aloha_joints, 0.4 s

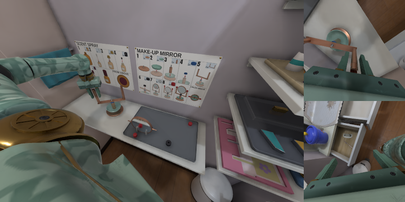R joints 109 22 -147 134 103 -88 86, 261 -271 953, -4 -54 -84, -75 57 -33, 110. L joints 65 108 -76 89 126 -91 -116, 247 666 1057, 1 0 -100, -83 56 -1, 32. Torso joints 410. Base. Head 42 41. Camera 106 57 1456, 56 51 -65, 67 -74 0
[1.142, 1.879, -1.335, 1.551, 2.198, -1.584, -2.025, 0.29, 1.900, 0.376, -2.559, 2.338, 1.803, -1.539, 1.507, 1.00, 0.410, 0.000, 0.000, 0.000, 0.732, 0.713]

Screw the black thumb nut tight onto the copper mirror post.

[1.121, 1.907, -1.174, 1.552, 2.292, -1.774, -1.945, 0.29, 1.900, 0.376, -2.559, 2.338, 1.803, -1.539, 1.507, 1.00, 0.410, 0.000, 0.000, 0.000, 0.732, 0.710]
